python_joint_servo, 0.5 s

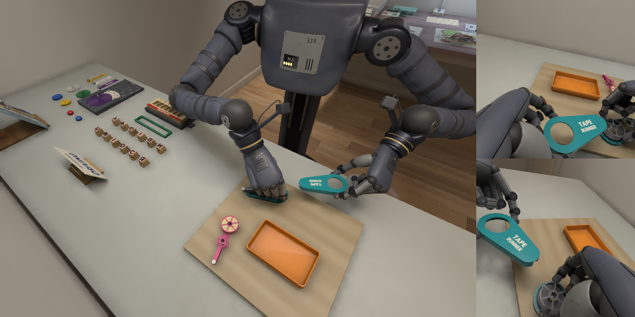R joints 59 18 -60 98 60 -70 34, 509 80 41, -22 27 -94, 77 64 0, 23, tips 15 20 124, 15 71 125, 6 43 70, -10 40 62, -21 40 56. L joints 2 58 -3 136 52 -58 75, 465 209 77, 20 -68 -71, -96 -27 -1, 34, tips 15 -13 125, 15 -79 126, 6 -45 63, -10 -43 55, -22 -42 50. Torso joints 590. Base. Camera 859 141 535, -60 -31 -74, -43 90 -3
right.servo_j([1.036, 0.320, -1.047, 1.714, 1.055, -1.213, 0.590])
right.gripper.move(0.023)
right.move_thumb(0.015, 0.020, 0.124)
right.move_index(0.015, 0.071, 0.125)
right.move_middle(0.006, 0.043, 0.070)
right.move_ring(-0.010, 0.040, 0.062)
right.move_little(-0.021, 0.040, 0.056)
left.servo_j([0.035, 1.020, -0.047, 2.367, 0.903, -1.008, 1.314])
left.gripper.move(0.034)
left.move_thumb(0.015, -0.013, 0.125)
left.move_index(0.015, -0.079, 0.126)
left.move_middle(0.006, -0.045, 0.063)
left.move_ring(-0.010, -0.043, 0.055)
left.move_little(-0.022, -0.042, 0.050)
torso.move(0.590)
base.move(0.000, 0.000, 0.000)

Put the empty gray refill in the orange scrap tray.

right.servo_j([1.068, 0.314, -1.029, 1.724, 1.077, -1.249, 0.605])
right.gripper.move(0.007)
right.move_thumb(0.016, 0.030, 0.122)
right.move_index(0.016, 0.061, 0.123)
right.move_middle(0.007, 0.043, 0.064)
right.move_ring(-0.010, 0.040, 0.058)
right.move_little(-0.021, 0.040, 0.052)
left.gripper.move(0.019)
left.move_thumb(0.016, -0.028, 0.123)
left.move_index(0.017, -0.063, 0.123)
left.move_little(-0.022, -0.042, 0.051)
